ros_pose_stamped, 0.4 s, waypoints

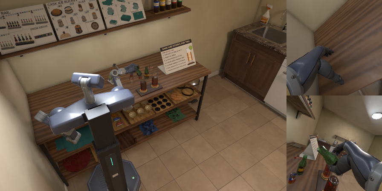R 459 -537 252, 19 -72 -66, -21 -69 69, 38, tips 15 19 124, 24 72 125, 7 73 125, -10 43 56, -22 42 51. L 379 311 63, 0 -4 -100, -100 4 -1, 96, tips 15 12 123, 21 -106 124, 4 -106 125, -13 -107 122, -28 -104 102. Base. Camera -966 129 1328, 66 -34 -67, -48 -88 -3
right_pose: {position: {x: 0.4588, y: -0.5374, z: 0.2518}, orientation: {x: 0.910, y: -0.060, z: 0.128, w: 0.389}}
right_gripper: {position: 0.0384}
right_thumb: {thumb_x: 0.0148, thumb_y: 0.0192, thumb_z: 0.1240}
right_index: {index_x: 0.0237, index_y: 0.0724, index_z: 0.1252}
right_middle: {middle_x: 0.0065, middle_y: 0.0727, middle_z: 0.1251}
right_ring: {ring_x: -0.0105, ring_y: 0.0430, ring_z: 0.0557}
right_little: {little_x: -0.0222, little_y: 0.0421, little_z: 0.0509}
left_pose: {position: {x: 0.3793, y: 0.3115, z: 0.0629}, orientation: {x: 0.693, y: -0.721, z: 0.017, w: 0.012}}
left_gripper: {position: 0.0960}
left_thumb: {thumb_x: 0.0151, thumb_y: 0.0120, thumb_z: 0.1231}
left_index: {index_x: 0.0211, index_y: -0.1057, index_z: 0.1242}
left_middle: {middle_x: 0.0040, middle_y: -0.1062, middle_z: 0.1253}
left_ring: {ring_x: -0.0125, ring_y: -0.1069, ring_z: 0.1215}
left_little: {little_x: -0.0281, little_y: -0.1044, little_z: 0.1022}
base: {forward: 0.0000, left: 0.0000, turn_left: 0.000}

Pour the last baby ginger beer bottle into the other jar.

right_pose: {position: {x: 0.5532, y: -0.5197, z: 0.2327}, orientation: {x: 0.913, y: -0.039, z: 0.256, w: 0.315}}
right_gripper: {position: 0.0235}
right_thumb: {thumb_x: 0.0182, thumb_y: 0.0496, thumb_z: 0.1152}
right_index: {index_x: 0.0219, index_y: 0.0557, index_z: 0.1211}
right_middle: {middle_x: 0.0055, middle_y: 0.0584, middle_z: 0.1199}
right_ring: {ring_x: -0.0107, ring_y: 0.0433, ring_z: 0.0554}
right_little: {little_x: -0.0218, little_y: 0.0421, little_z: 0.0510}
left_pose: {position: {x: 0.3791, y: 0.3116, z: 0.0630}, orientation: {x: 0.693, y: -0.721, z: 0.016, w: 0.012}}
base: {forward: 0.0000, left: 0.0002, turn_left: 0.000}
